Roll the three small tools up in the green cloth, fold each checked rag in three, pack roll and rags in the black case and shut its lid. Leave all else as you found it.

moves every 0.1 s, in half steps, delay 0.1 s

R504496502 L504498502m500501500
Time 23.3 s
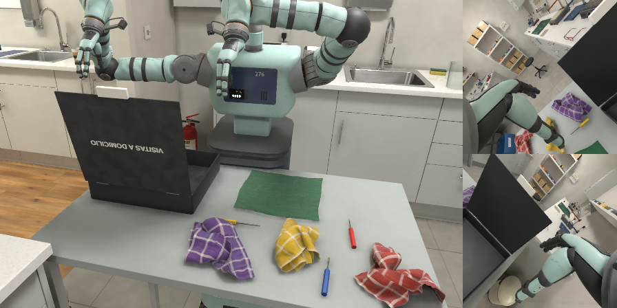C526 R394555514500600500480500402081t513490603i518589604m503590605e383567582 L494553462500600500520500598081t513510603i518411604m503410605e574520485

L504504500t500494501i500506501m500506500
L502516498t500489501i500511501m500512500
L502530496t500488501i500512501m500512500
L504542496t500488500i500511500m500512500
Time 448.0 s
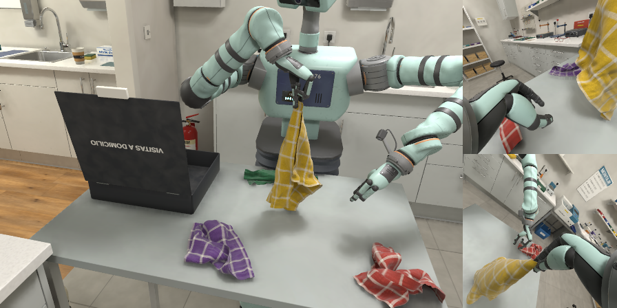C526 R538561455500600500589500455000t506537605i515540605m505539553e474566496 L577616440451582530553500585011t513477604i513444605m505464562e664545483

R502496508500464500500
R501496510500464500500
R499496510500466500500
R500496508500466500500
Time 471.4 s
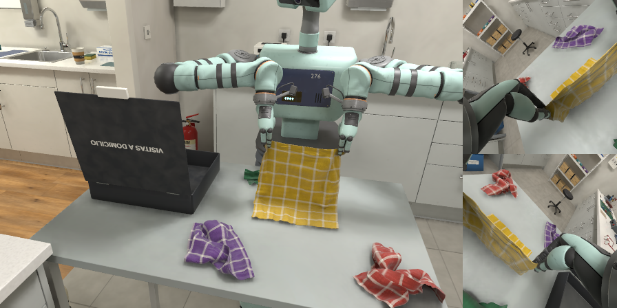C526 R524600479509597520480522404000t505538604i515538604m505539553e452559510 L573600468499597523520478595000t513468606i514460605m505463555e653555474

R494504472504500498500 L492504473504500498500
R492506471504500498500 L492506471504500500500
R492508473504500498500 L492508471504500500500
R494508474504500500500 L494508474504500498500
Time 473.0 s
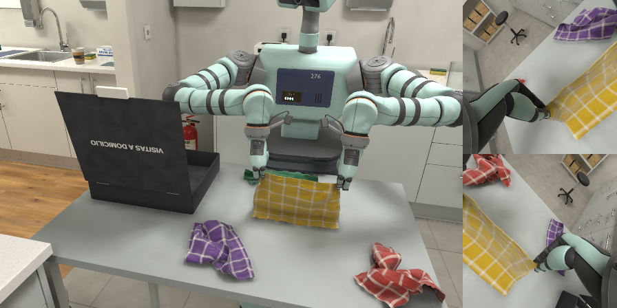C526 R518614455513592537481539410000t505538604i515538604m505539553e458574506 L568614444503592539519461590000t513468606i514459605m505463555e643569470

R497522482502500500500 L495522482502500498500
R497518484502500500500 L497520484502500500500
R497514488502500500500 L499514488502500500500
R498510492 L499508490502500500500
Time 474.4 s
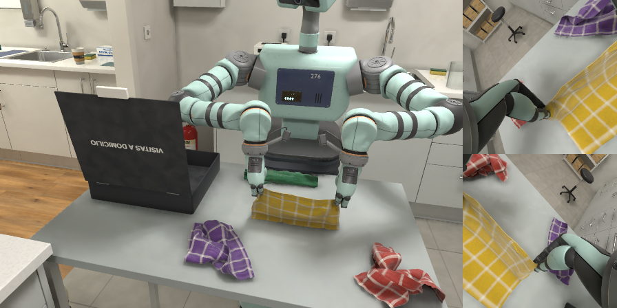C526 R517621450513592537481539410000t504538604i515538604m505539553e461579505 L566621439503592540519461590000t513468606i514459605m505463555e640573469

R501504516486500503500 L503504514486500503500
R503508518482500503500e489524517 L503506518482500503500
R505510520478500505500 L505510522478500505500
R505510522476500505500 L505510522476500507500
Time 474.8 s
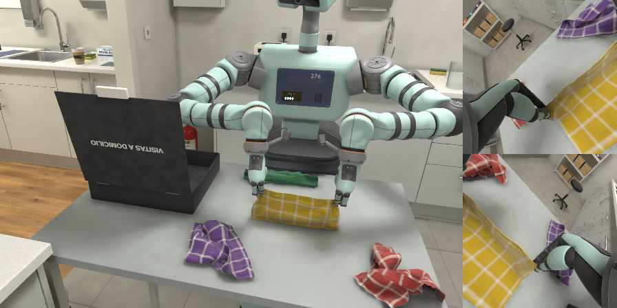C526 R518623453510597524480525405000t504538604i515538604m505539553e457582509 L567623442500597526520475595000t513468606i514459605m505463555e645575471

R505510524476500505500 L505510522476500505500
R505510524476500507500 L503510524476500505500
R505512524476500507500 L505512524476500505500
R504512526476500505500 L506512526476500505500
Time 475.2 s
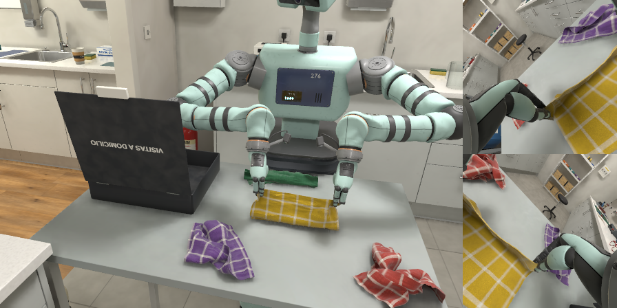C526 R518626457506600505480506402000t504538604i515538604m505539553e454587514 L568626446496600507521494598000t513468606i514460605m505463555e649580474

R504512528476500505500 L504512528476500507500
R506512528476500505500 L504512526476500507500
R506512526476500505500 L506514526476500505500
R506514526478500505500 L506514526478500505500
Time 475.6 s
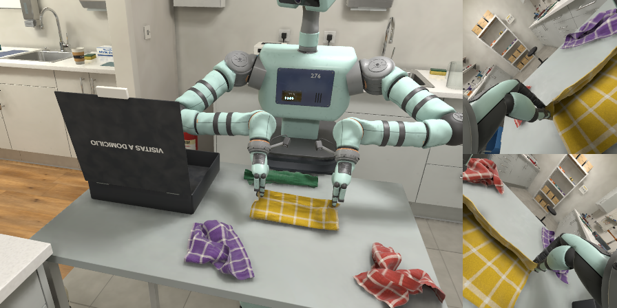C526 R519629462503599485480486403000t504538604i515538604m505539553e453594519 L569630451492599488521513597000t513468606i514460605m505463555e652586478

R506516526480500505500 L504514526480500505500
R506516526480500505500 L504516528480500503500
R504516526480500505500 L504516528480500503500
R504516526482500505500 L506516526480500505500
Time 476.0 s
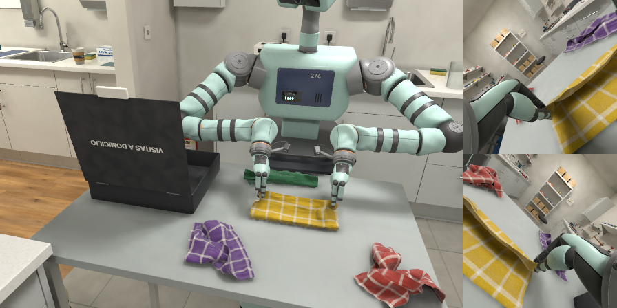C526 R521633467499595470481470406000t504538604i515538604m505539553e453601524 L570634456489596473520529594000t513468606i514460605m505463555e654594482

R506516526482500505500 L506516526482500505500
R506516526484500503500e503522514 L504518526484500503500
R505518524486500503500e503516512 L505518524486500503500
R503516518488500501500 L505516518488500503500
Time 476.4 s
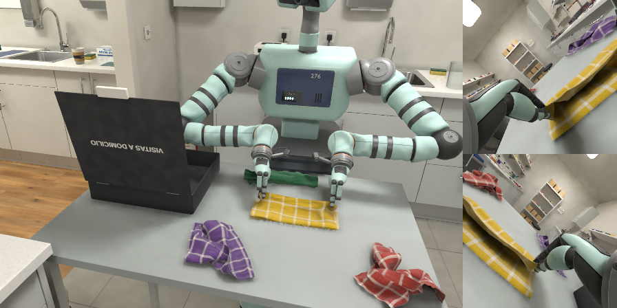C526 R522637472496591458482458411000t504538604i515538604m505539553e454606528 L571638461486591461519541589000t513468606i514460605m505463555e655601487

R503512516492500502500 L503512516490498501500
R503510514494500502500 L503508514
R501506510494500502500 L501506510496500502500
hold
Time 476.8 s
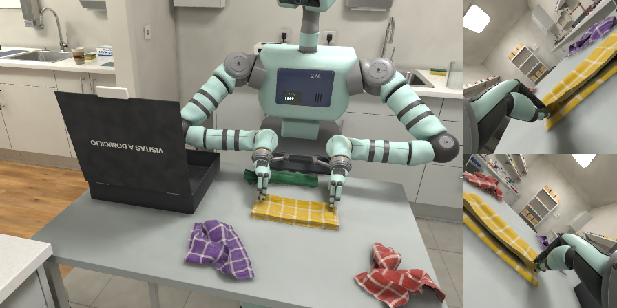C526 R522640475495588453482453414000t504538604i515538604m505539553e455608530 L571640464485588456518547587000t513468606i514460605m505463555e655604489

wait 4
L502498502
hold
hold
hold
Rt509512497i501493497m501499500 L500496502t500489497i501506498
R502496504t508501500i499503500m501499502 L500494502t500497498i500497500m500501503
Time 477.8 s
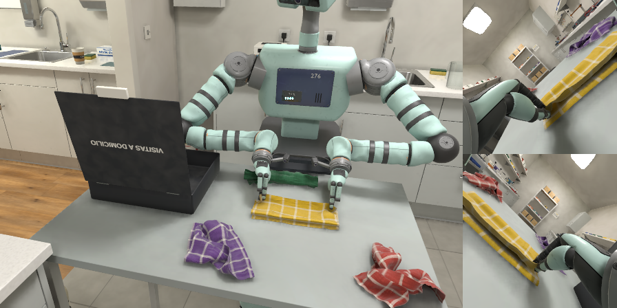C526 R522640475495588453482453414000t504538604i515538604m505539553e455609530 L572641464485588455518547587000t513468606i514460605m505463555e655604489

Rt508489501i498516502m500498505 L502494504t500506499i499487501m500501506
R500494504t507483501i497521502m500498508 Lt500509499i498482502m500501506
R500494506t510481500i498522502 L500496506t500509499i498484499m500500505
R502496506t505489499i499511500m500500504 L500494506i499493499m500500502
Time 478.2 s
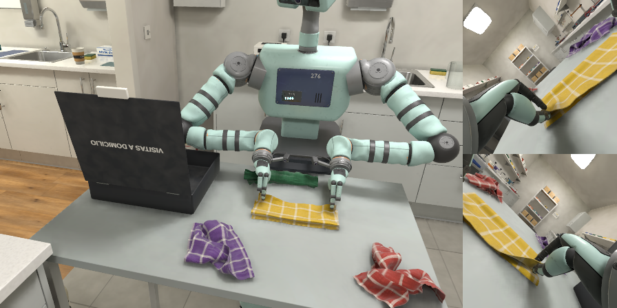C526 R522640475495588453482453414006t510527605i513553605m505537559e455609530 L572640464485588455518547587007t512475605i513447606m505464561e655605490

R502494506t502496500i500503500 L502494506t500502500m500499501
R500492508t499500500i500499500m500500501 L506494508
R499490512m500500501 L505490510e502496496
R501488514 L503488512
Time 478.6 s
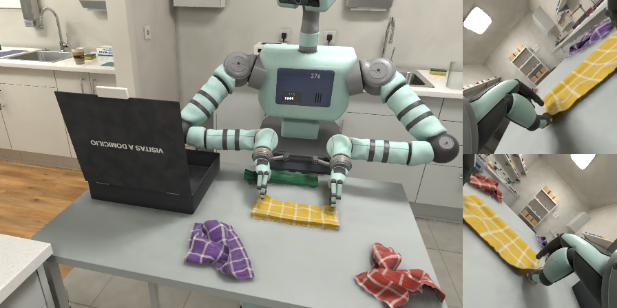C526 R522639476495588453482453414015t513520604i513559605m505537561e454610531 L572639466485588455518547587013t512478605i513443605m505463562e656605490

R499486514e498500502 L505484512
R499480514e498496502 L507478512
R499472512e500498502 L505472510
R499468510 L504468508
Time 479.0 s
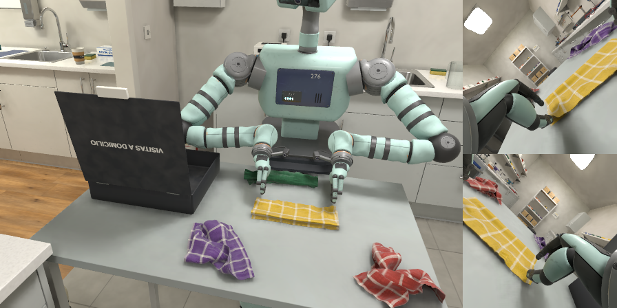C526 R522635479496588453482453414014t513521604i513558605m505537562e454610532 L574635468485588455518547587013t512478605i513443605m505463562e657604490

R500468506 L502468506
R500470504 L502470502
R500482502 L500482500
L500492502
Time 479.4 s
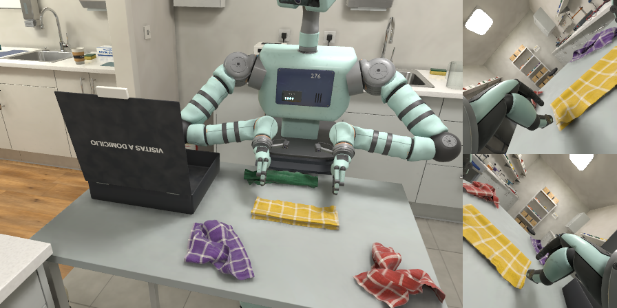C526 R522629480496588453482453414014t513521604i513558605m505537562e454610532 L574629468485588456518547587013t512478605i513443605m505463562e657604490

R500496500
hold
hold
R498492500504502500500 L498492496502502498500
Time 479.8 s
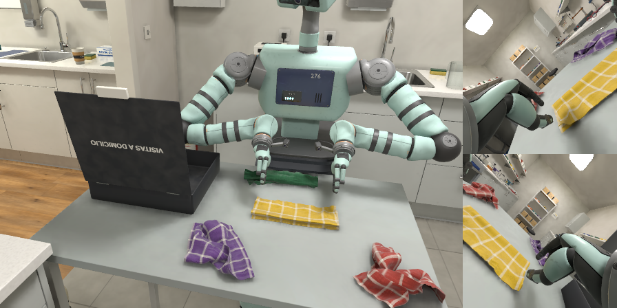C526 R522629480495588453482453414014t513521604i513558605m505537562e454610532 L574629469485588455518547587013t512478605i513443605m505463562e657604490

R496484498508502500500e500494492 L495484490506504494500
R492476494512500499500e499490488 L491476483512504493500
R491468489518500499500e501492486 L487470477516506493500e490464469
R487462485522502499500e507494482 L484464471519508491500e488448461
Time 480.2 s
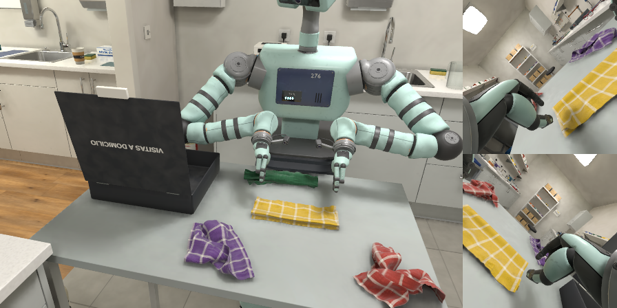C526 R521626479495591460482460410014t513521604i513558605m505537562e455609530 L573626466488592462522540589013t512478605i513443605m505463562e656599486

R483458483524504499500e511492479 L480458465521510489500
R479462479524506499500e509490477 L476460461523514487500
R479466475522506497500 L473464456521516489500
R478470473520508495500 L471468454519516491500
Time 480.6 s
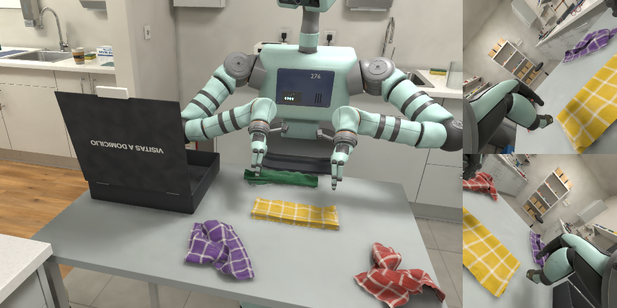C526 R517618474495597477478477405014t513521604i513558605m505537562e457607525 L568618457493597478533523592013t512478605i513443605m505463562e652585477

R476472471520510493500 L469472452519516491500
R474474470520510493500 L469472452519518491500
R474474470520508495500 L469472452519518491500
R476474471520508495500 L467472452519518491500
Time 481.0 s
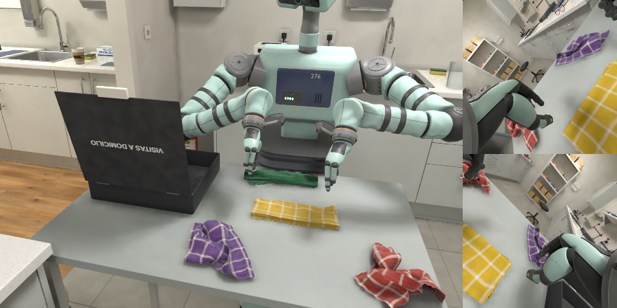C526 R511612468499600494471494405014t513521604i513558605m505537562e455599520 L561612446499600494546506589013t512478605i513443605m505463562e646577472

R476474471518508493500e487450479 L469474454519518491500
R477476475516508493500e485446483 L472476460514514493500
R483478481514508495500 L478480469512512495500
R487482487510506497500 L485484477508510494500
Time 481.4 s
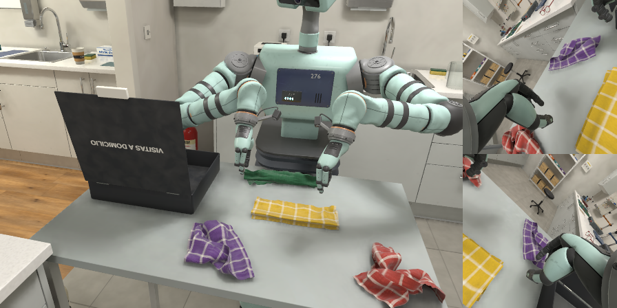C526 R506608462504600508465509407014t513521604i513558605m505537562e453588516 L554608437505600507556491582013t512478605i513443605m505463562e637572468

R490488491506504498500 L491490485506506496500
L494494494
R502496500
R502496502 L502496502
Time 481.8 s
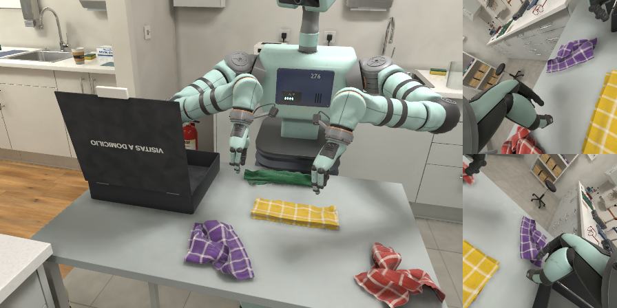C526 R504606460505599513463514408014t513521604i513558605m505537562e453586515 L552606434508599512559486579013t512478605i513443605m505463562e633571468

hold
hold
hold
R498502498500504500500t500501500i500498500
R496508494500508502500t501507499i501493499m500500499
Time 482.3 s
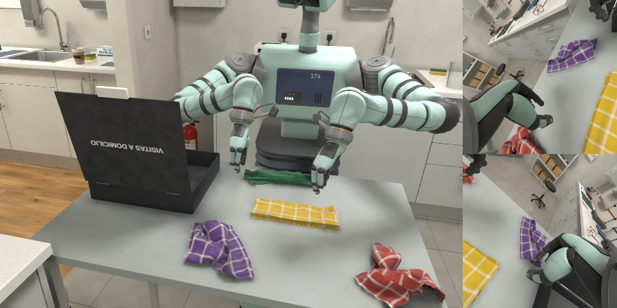C526 R504606460505599512463513408014t513521604i513558605m505537562e453586515 L552606434508599511559486579013t512478605i513443605m505463562e633571468

R493514488498512502500t500502500i500498500m500499500
R489520483496518502500t500499500i500501500m500500501
R487526479496524504500m500500501
R485530475494526504500
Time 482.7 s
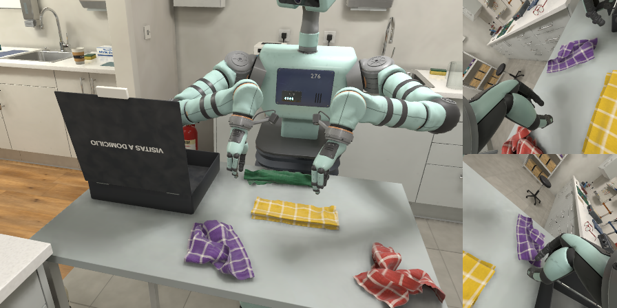C526 R502610456505599510452511413011t513523604i513556605m505537562e454588514 L552606434508599511559486579013t512478605i513443605m505463562e634571468

R484532473494526504500e518524495
R484532473494528504500e520524493
R485532475494528504500e521518491
R483532475494528504500e521516491
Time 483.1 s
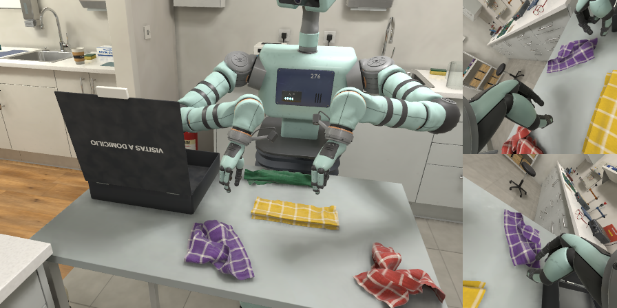C526 R498618449504600505434507425013t513522604i513557605m505537562e458592513 L552606434508599511559486579013t512478605i513443605m505463562e634571468

R485536477494526506500
R487540481496524506500
R491538485496520504500
R492536492496514504500
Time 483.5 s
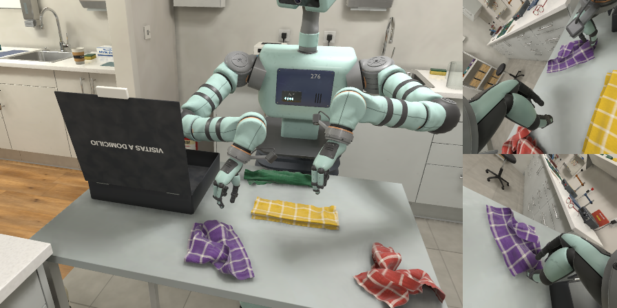C526 R495627444502600502421502439013t513522604i513557605m505537562e462596512 L552606434508599511559486579013t512478605i513443605m505463562e634571468

R494528496498510502500
R496516498498508502500
R500506500
hold
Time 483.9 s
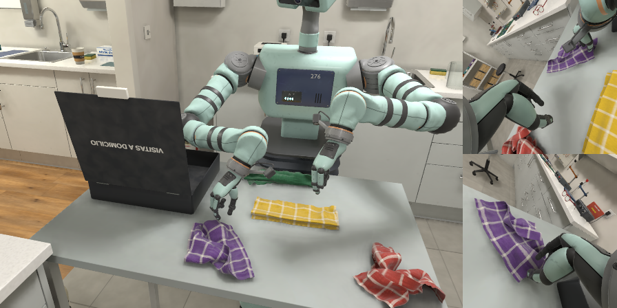C526 R493633442500600500416500445013t513522604i513557605m505537562e464598512 L552606434508599511559486579013t512478605i513443605m505463562e634571468

hold
hold
R500500502
R500504502
R502508502
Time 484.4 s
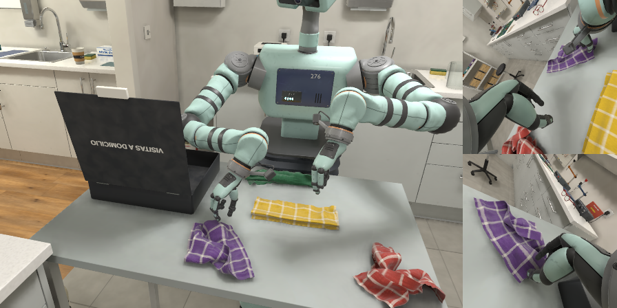C526 R493634442500600500416500445013t513522604i513557605m505537562e464598512 L552606434508599511559486579013t512478605i513443605m505463562e634571468

R502510502
R502514502
R502518502
R502518502
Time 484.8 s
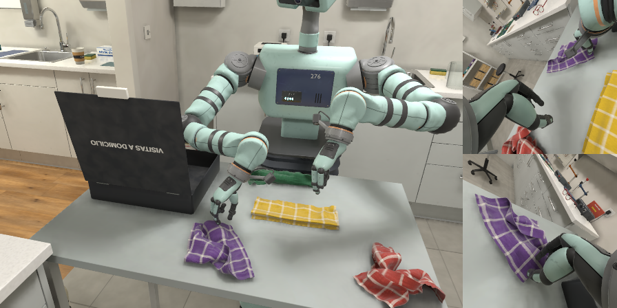C526 R494638442500600500416500445013t513522604i513557605m505537562e465600512 L552606434508599511559486579013t512478605i513443605m505463562e634571468

R502518502
R502516502
R502512502
R500508502
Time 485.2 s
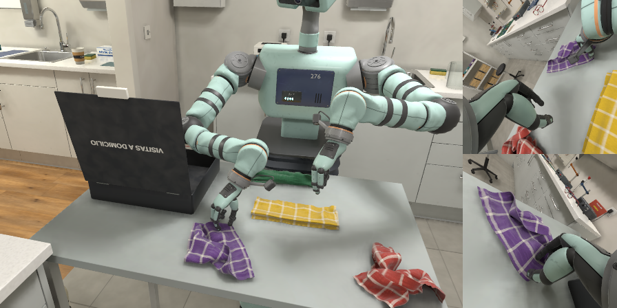C526 R494642442500600500416500445013t513522604i513557605m505537562e465601513 L552606434508599511559486579013t512478605i513443605m505463562e634571468

R500506502i499500500
hold
Rt500503500i500498500
Rt501507499i501494499m500500498
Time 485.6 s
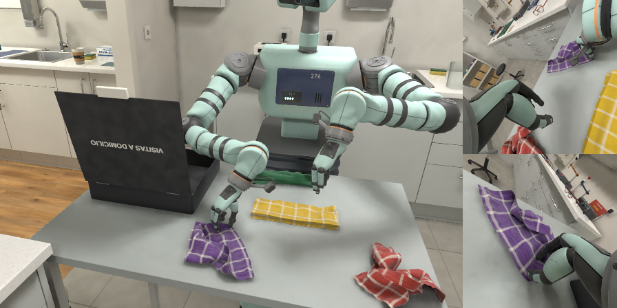C526 R494643442499600499416499445012t513522604i513556605m505537562e466601513 L552606434508599511559486579013t512478605i513443605m505463562e633572468

Rt501510498i502491498m500500497
R502504504i501493498
Rt500502500i500497500m500500497
Rt499499501i499501501
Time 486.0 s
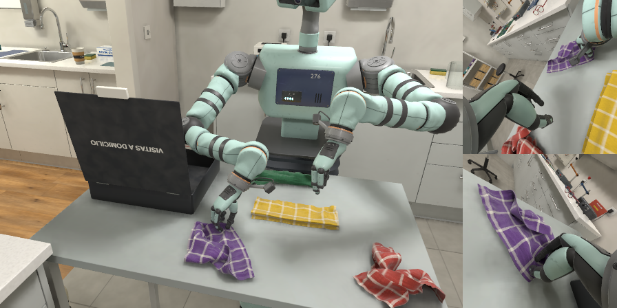C526 R494643441499600499416499445001t514530603i514550603m505537560e465602513 L552606434508599511559486579013t512478605i513443605m505463562e633572468

Rm500500497
Rt500504499i501496499
Rt500507498i501493498m500500497
hold
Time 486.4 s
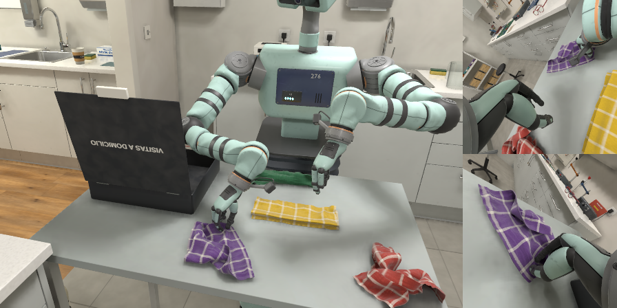C526 R494643442499600499416499445000t513531603i514548603m506537556e465602513 L552606434508599511559486579013t512478605i513443605m505463562e634572468

Rm500500498
Rt501506498i501496499m500501498
hold
Ri501496499
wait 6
R500500504
hold
R500498502i500496499
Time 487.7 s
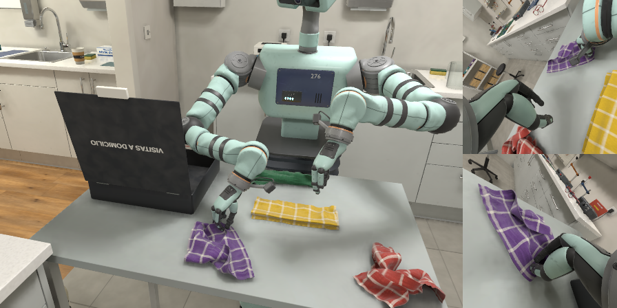C526 R494643442500600500416500445000t513532603i514546603m506538553e465602513 L552606434508599511559486579013t512478605i513443605m505463562e633572468

hold
R502498504i500496499
R502496504
R500494502
R500492502t500506499i501496499
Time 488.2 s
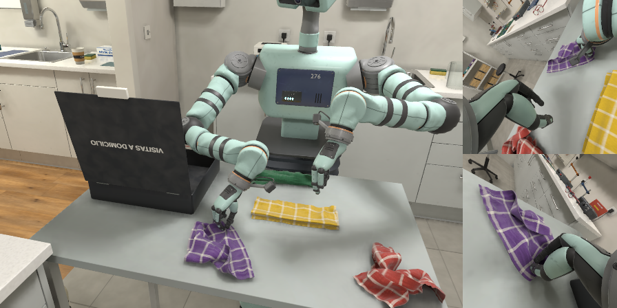C526 R494643442500600500416500445000t514532603i514545603m506538553e465601513 L552606434508599511559486579013t512478605i513443605m505463562e634571468

R500488504
R500484502t500506498
R502482502t500506498i500494498
R502480502
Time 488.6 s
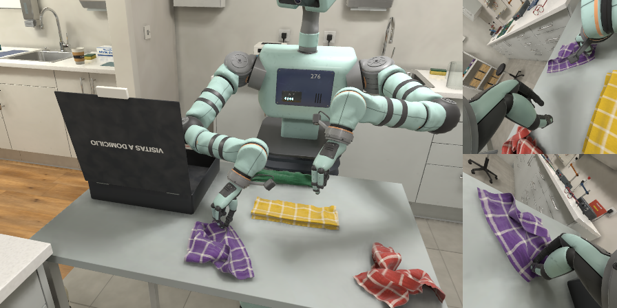C526 R494640442500600500416500445000t513534603i514546604m506538553e465601513 L552606434508599511559486579013t512478605i513443605m505463562e634571468

R500486502i501494498
hold
hold
R502486502500498500500 L504498502500500502500
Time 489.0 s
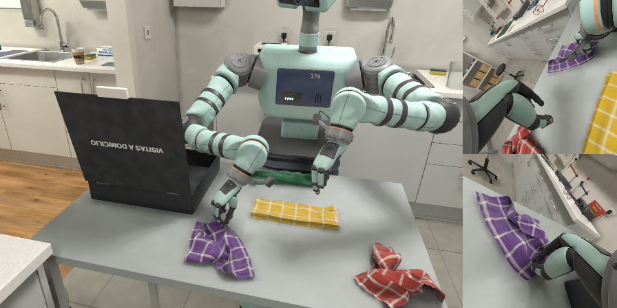C526 R494639442500600500416500445000t513533603i514545604m506538553e465600512 L552606434508599511559486579013t512478605i513443605m505463562e634571468

R502476500500496500500 L508498502502496506500
R502466498500494500500 L512496501503494510500
R502456496500492500500 L514496501505492512500
R504444496500488500500 L518498501507490516500
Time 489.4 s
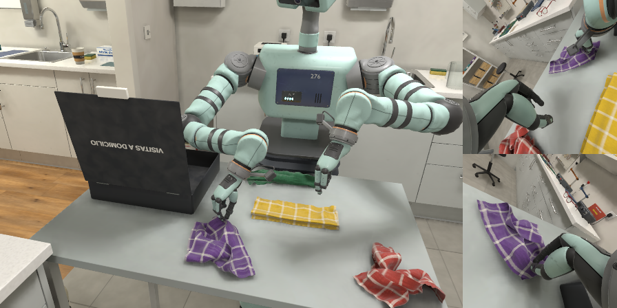C526 R494632441500600500419500441000t513533603i514545604m506538553e464598511 L554606433501599514557488582013t512478605i513443605m505463562e637573469

R504436494500486500500 L520498501509488519500
R504432494500486500500 L522496501509488521500
R504432494500486500500 L522498501507488520500
R508434492498482502500 L520500501507488520500
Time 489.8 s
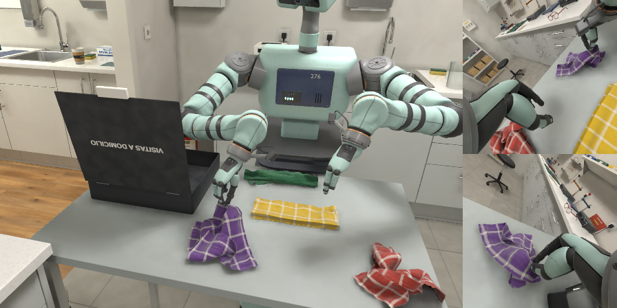C526 R495618439500600500426500433000t513533603i514545604m506538553e462591509 L558606433484597519550491586013t512478605i513443605m505463562e645576472

R514434493496476502500 L516500501507490520500
R518434495496474502500 L514500503507490518500
R518434495496474502500 L514500503507490518500
R518434495496474502500 L514500501507490520500
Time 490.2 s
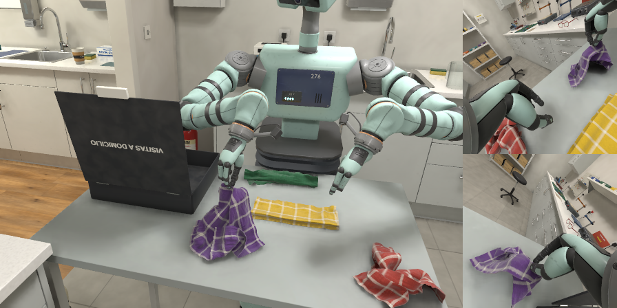C526 R498604437499600497440496420000t513533603i514545604m506538553e462585507 L561607433468592523544494589013t512478605i513443605m505463562e652581476

R518436495498474504500 L514500501505490520500
R518434495496474504500 L514502503505490520500
R520436495496472502500 L514502503507490520500
R520436497496472502500 L514500503507490518500
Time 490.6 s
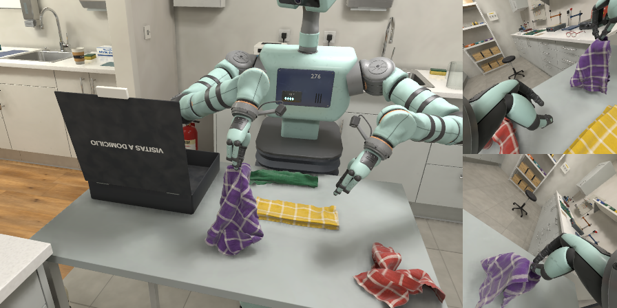C526 R503590435497600494459493409000t513533603i514545604m506538553e462579504 L564607433452585524538496592013t512478605i513443605m505463562e658585480

R520436497496474502500 L514500503505490518500e515528521
R526438500498474500500 L510502503505490520500
R532442502500472500500 L508502504505490520500
R536444504498470500500 L506502504503490520500
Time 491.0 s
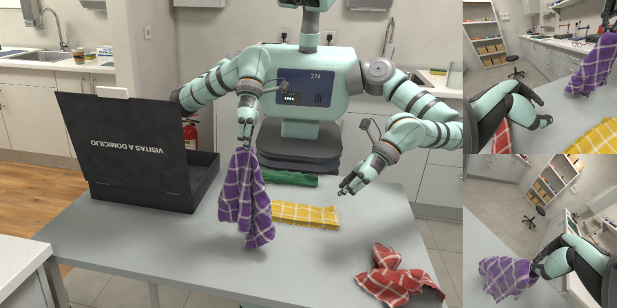C526 R509577434498600492479492403000t513533603i514545604m506538553e464572501 L566608434438575523531497595013t512478605i513443605m505463562e662591485

R538446506498470500500 L506502504503490520500
R538446506500472500500 L506502506503492520500
R538446506500472500500 L504502506503492518500
R532452506500476500500 L504502504503492516500
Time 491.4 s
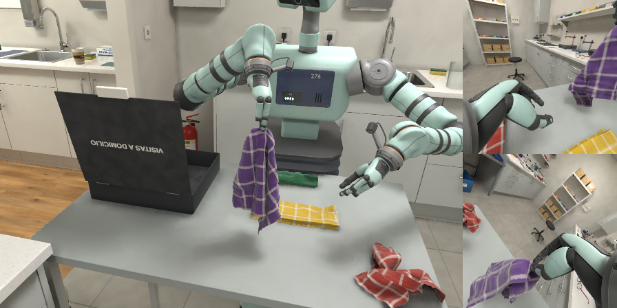C526 R517565435500600491501491400000t513533603i514545604m506538553e468566498 L567608434426565519525499597013t512478605i513443605m505463562e664596491

R526460506500480500500 L504500504501492514500
R520470505500484498500 L502500504501494510500
R512478505498490498500e514500493 L500500504502496508500
R506488504
